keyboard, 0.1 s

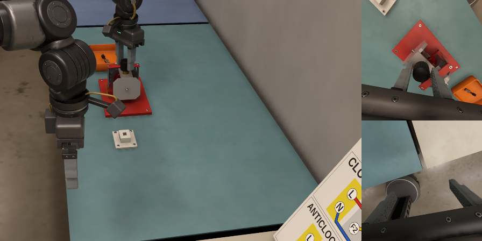R -162 632 791, 0 100 0, 13 0 -99, 110. L -116 730 1394, 0 100 0, -72 0 69, 38. Camera 868, 4 55 83, 100 -7 0

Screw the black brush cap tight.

L> s1 q12
